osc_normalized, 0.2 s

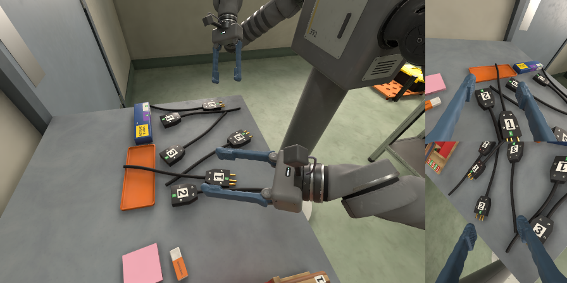R 396 -56 155, 19 63 -75, 67 -64 -37, 73. L 538 314 167, 76 -56 -33, -57 -82 10, 73. Camera 612 532 507, -19 -65 -74, -96 27 1

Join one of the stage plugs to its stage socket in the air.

[0.005, 0.226, -0.094, -0.179, 0.053, -0.132, -0.17, 0.218, -0.042, -0.070, 0.031, 0.096, 0.019, -0.18]
